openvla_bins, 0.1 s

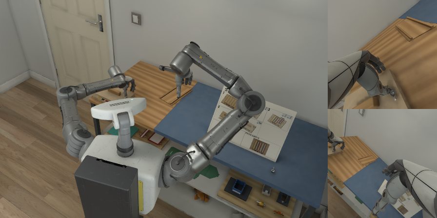R 84 -101 1442, -4 77 64, 34 -59 73, 104, tips 9 -10 133, 25 112 135, 7 113 135, -11 113 131. L -234 -116 1983, -4 76 64, -52 53 -67, 50, tips 13 -14 134, 26 -80 136, 7 -80 135, -11 -43 71. Base. Camera 1258, 4 -76 -65

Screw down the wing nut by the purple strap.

128 128 128 128 128 128 255 128 128 128 128 128 128 128 128 128 128 128 128 131 132 123 128 128 128 104 128 127 128 128 128 128 128 128 128 128 128 128 128 128 128
